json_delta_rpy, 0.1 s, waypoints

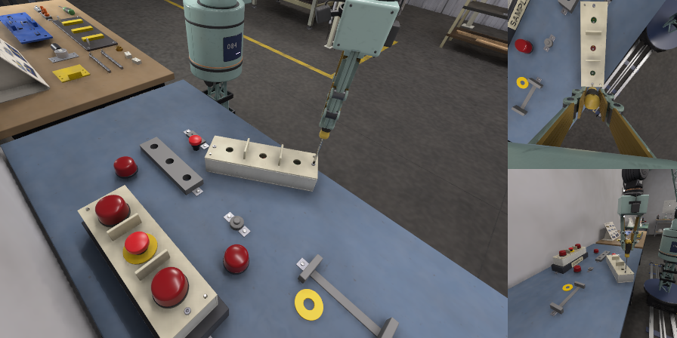R 889 -394 234, 0 0 -100, -45 89 -1, 30. Base. Camera 1085 -895 569, -43 53 -74, 72 69 8

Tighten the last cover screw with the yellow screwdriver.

{"arm": {"position": {"x": -1.2, "y": 1.6, "z": -3.0}, "rotation": {"roll": 0.0, "pitch": 0.4, "yaw": -29.3}, "grip": 0.12}, "base": {"forward": 0.2, "left": -0.6, "turn_left": 0.0}}
